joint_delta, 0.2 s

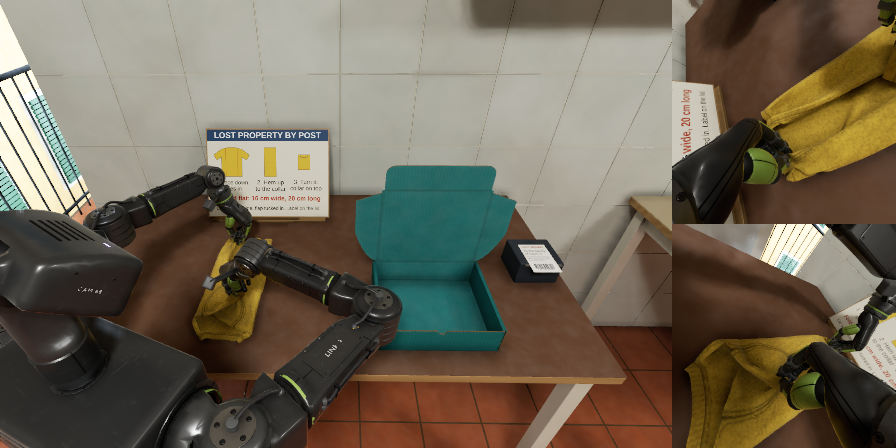R joints 84 21 -86 107 71 -59 24, 414 82 841, 0 1 -100, 41 91 1, 0, tips 15 53 119, 23 58 126, 5 58 126, -12 51 122, -28 53 109. L joints 89 26 -88 44 100 -78 -47, 623 239 828, -15 30 -94, -43 84 34, 0, tips 18 -52 120, 22 -62 127, 3 -49 123, -13 -50 122, -28 -52 109. Torso joints 294. Base. Camera -100 -420 1572, 74 31 -60, 38 -92 -1

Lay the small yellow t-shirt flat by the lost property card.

R498505500502500501497500t502496500i498494497m500498497r500507500l500507500 L500496500498499501507500t499503499i498511495m501494501r500492500l500492500 B500500500
